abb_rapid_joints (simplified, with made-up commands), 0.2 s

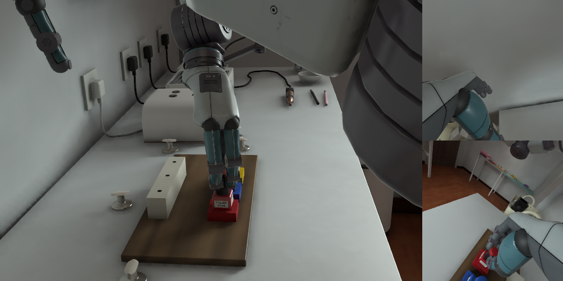R joints 139 64 -123 129 98 -34 -22, 537 -140 84, 0 3 -100, 21 98 3, 12, tips 19 42 152, 34 73 154, 9 76 154. L joints 117 24 -66 97 52 -97 62, 819 -22 309, 0 0 -100, -100 0 0, 119, tips 22 14 152, 30 -130 154, 6 -130 154. Torso joints 347. Camera 702 543 408, -20 -91 -35, -97 23 -4
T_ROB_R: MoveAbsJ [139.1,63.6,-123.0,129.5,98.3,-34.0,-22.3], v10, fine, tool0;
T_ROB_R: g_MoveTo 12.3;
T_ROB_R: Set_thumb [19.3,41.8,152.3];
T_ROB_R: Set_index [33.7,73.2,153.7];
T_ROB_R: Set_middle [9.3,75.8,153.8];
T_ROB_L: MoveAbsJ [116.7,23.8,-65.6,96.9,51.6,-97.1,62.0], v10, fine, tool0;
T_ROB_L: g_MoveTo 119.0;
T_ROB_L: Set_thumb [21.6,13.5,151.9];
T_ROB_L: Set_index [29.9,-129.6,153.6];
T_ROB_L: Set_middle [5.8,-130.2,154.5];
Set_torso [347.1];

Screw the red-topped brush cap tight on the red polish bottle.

T_ROB_R: MoveAbsJ [138.9,64.6,-123.1,131.2,90.4,-32.7,-11.5], v40, fine, tool0;
T_ROB_R: g_MoveTo 0.1;
T_ROB_R: Set_thumb [24.2,57.8,147.4];
T_ROB_R: Set_index [32.7,66.7,151.2];
T_ROB_R: Set_middle [8.7,67.9,150.7];
